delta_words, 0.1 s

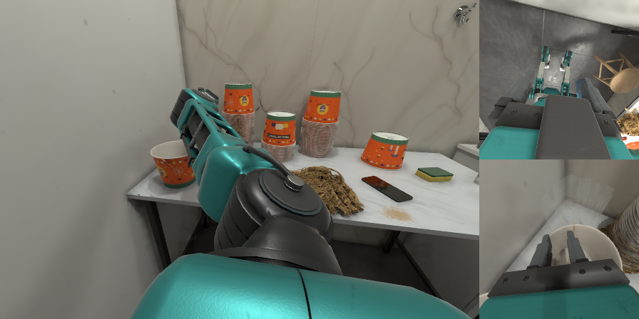R -195 225 843, -39 60 70, 86 -5 52, 32. L -302 173 -39, 0 100 0, 17 0 99, 94. Camera 401, 0 44 90, 100 0 0

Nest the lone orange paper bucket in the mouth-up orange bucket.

R left 9 near 19 tipnear 4 ccw 1 tipright 5 L right 0
